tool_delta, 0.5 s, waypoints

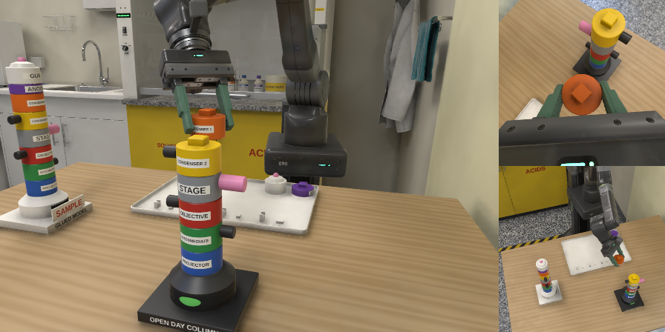R -63 98 564, 25 82 -51, -90 0 -43, 55. Base. Camera 331, 0 28 96, 100 -1 0

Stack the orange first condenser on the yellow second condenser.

R607545525508500488490 B500500500
